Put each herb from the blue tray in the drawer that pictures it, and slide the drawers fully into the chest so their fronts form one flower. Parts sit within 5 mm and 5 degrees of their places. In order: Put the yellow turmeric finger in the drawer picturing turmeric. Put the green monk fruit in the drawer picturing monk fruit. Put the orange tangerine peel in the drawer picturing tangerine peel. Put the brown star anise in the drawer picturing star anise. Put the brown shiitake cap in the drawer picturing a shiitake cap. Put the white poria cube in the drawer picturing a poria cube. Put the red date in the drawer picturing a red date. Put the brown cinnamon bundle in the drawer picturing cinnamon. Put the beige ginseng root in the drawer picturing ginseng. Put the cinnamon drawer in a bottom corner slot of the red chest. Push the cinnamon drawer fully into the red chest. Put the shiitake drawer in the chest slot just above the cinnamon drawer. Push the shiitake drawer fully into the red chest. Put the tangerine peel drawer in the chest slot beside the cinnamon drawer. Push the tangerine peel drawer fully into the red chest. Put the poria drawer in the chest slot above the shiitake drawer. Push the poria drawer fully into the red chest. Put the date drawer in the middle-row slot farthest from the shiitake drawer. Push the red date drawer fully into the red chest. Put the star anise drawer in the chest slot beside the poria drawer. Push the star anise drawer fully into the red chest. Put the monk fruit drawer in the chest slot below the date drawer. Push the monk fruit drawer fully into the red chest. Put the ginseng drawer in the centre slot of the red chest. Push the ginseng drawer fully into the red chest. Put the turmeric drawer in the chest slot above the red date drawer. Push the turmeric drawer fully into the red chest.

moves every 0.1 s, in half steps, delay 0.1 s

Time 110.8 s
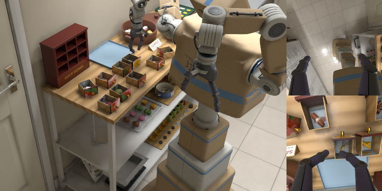C538 R498764689500600500436500423027t500478646i500521646e533651683 L551682479500600500432500574126t500575646i500426647e605624505

R533496515500418500500e468464471
R533496515500416500500e477476477
R533498515500416500500e476482481
R535498515500416500500e459484477
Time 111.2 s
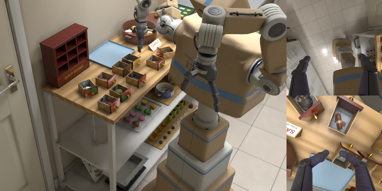C538 R504764692500600500489500401027t500478646i500521646e528644678 L551683479500600500432500574126t500575646i500426647e605624505

R535498517500416500500e439484472
R533498517500416500500e427494473
R531498514500418500500e426506476
R533498515500416500500e438514486
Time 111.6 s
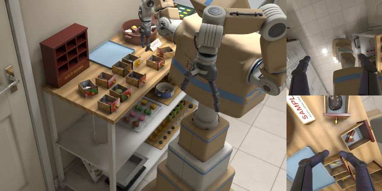C538 R510764695500600500546500411027t500478646i500521646e517641673 L551682479500600500432500574126t500575646i500426647e605624505

R533504515499418502500e467518502
R531512514499424502500
R526522511499434502500
R517528506500458500500
